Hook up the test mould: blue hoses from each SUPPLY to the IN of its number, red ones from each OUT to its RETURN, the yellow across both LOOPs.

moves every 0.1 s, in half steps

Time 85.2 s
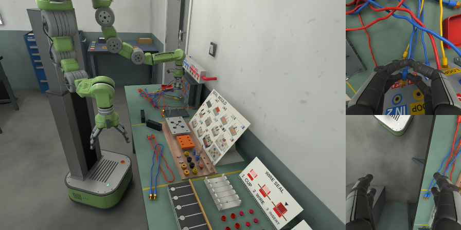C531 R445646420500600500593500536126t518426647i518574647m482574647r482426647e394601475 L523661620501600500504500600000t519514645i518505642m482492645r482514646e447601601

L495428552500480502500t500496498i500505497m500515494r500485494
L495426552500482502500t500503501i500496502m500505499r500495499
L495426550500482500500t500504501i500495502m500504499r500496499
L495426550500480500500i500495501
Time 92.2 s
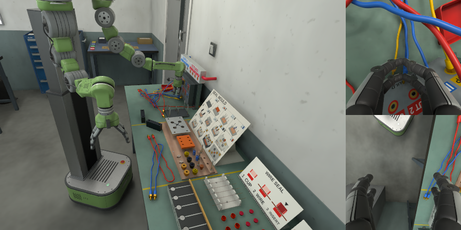C531 R445646420500600500593500536126t518426647i518574647m482574647r482426647e394601475 L523680625498597524520477595000t519503646i518494648m482494643r482504643e449605597

L479500479508500497500t500495495i500513492m500507497r500495497
L474506470512498497500t500506499i500498498m500497502r500505502
L474512470512500497500t500509500i500492500m500493503r500509503
L479520483508500499500i500492501r500508503
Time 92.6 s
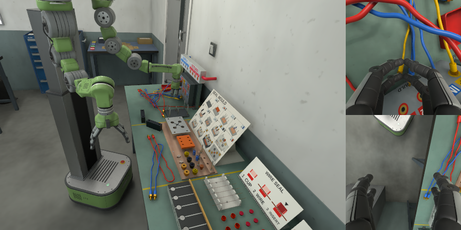C531 R444646420500600500593500536126t518426647i518574647m482574647r482426647e394601475 L518682619500595531519469593000t519509645i518493646m482491645r482508645e442609593

L492528497m500496501r500505502
L500526504500506498500t500501501i500498501m500499501
L496518500500518500500t500499500r500500501
L491508491500528500500i500501500m500501500r500499500
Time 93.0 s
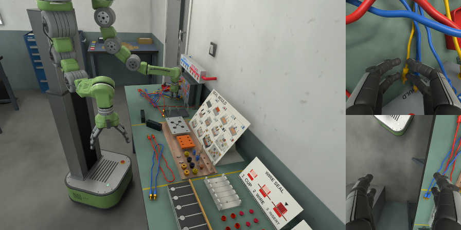C531 R445646420500600500593500536126t518426647i518574647m482574647r482426647e394601475 L517687619502595532525468591010t519513646i518487647m482487647r482513647e440611592

L487502483500530500500t500498500r500498500
L485502479500526500500i500501500r500495499
L483502477500520500500i500501500m500501500r500491498
L485498481498512500500r500490497
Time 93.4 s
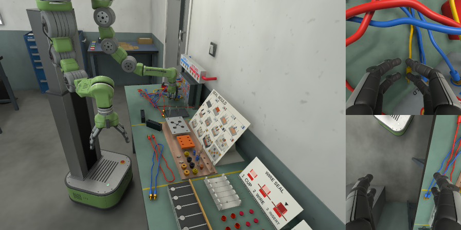C531 R444646420500600500593500536126t518426647i518574647m482574647r482426647e394601475 L514687615509594532542467585007t519511646i518488647m482488646r482513647e433614590

L497476490t500499500i500502499m500501500r500496499
L508466505498492500500m500501500r500499500
L522472525494478498500i500501500r500502501
L534476536492470495500
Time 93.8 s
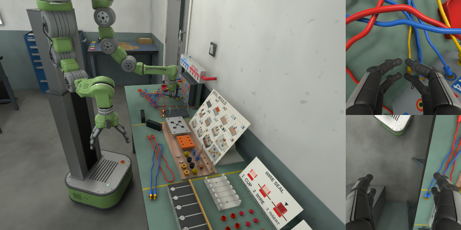C531 R444646419500600500593500536126t518426647i518574647m482574647r482426647e394601475 L517682616509595530536469588005t519510646i518489646m482489647r482509646e435612591

L536480540492468495500
L532484536492474495500
L522490531494482498500
L511496523498490500500
